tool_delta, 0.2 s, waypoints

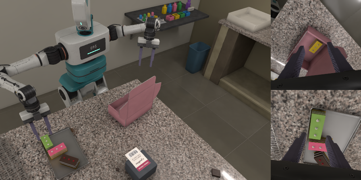R -420 947 666, 16 97 -21, 80 0 60, 52. L 112 782 1119, -5 97 -25, 100 5 -3, 60. Base. Camera 1044, 4 67 74, 100 -6 0

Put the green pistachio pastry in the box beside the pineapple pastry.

R510500539500500500500 L500500500 B500500500
